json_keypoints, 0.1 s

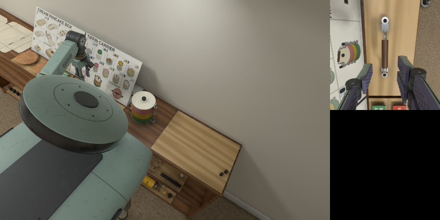R 514 464 163, 0 0 -100, -100 -1 0, 39. Base. Camera -34 -275 1037, 57 21 -79, 52 -84 15
{"arm": {"points": [514.4, 463.9, 282.5, 543.5, 464.2, 162.4, 484.4, 463.4, 162.6]}, "base": [0.0, 0.0, 0.000]}

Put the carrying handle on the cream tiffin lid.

{"arm": {"points": [514.4, 463.9, 259.5, 543.5, 464.2, 139.4, 484.4, 463.4, 139.6]}}
